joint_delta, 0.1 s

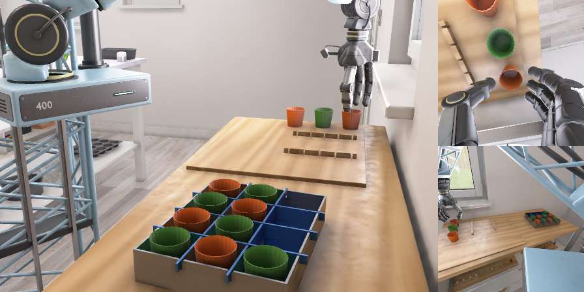R joints -64 54 -6 67 6 59 -46, 473 747 95, -1 3 -100, -22 98 3, 65, tips 0 -45 176, 30 43 178, 0 44 178, -30 43 178. Torso joints 544. Camera 1111 -466 356, -67 68 -29, 71 70 0

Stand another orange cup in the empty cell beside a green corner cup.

R503510505502497488489492t500505500i500495500m500494499r500495500
